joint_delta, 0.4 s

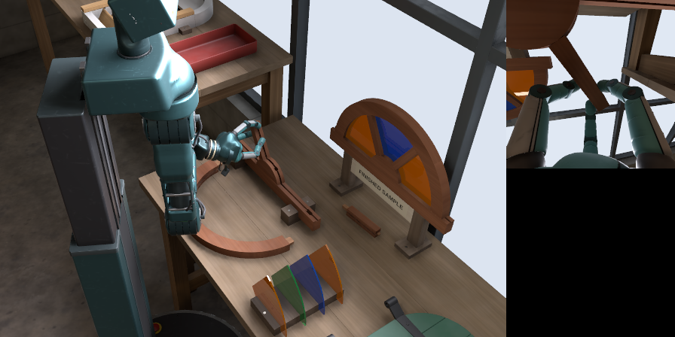R joints -89 0 104 -67 -94 8, 304 385 177, 79 61 -9, -49 71 51, 32, tips 0 -26 152, 18 10 154, -23 13 153. Torso joints 691. Base. Camera 165 -1033 1329, 7 74 -67, 100 -10 -1

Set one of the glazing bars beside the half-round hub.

R500499500501500500518t500487499i508505500m491505499 B500500500
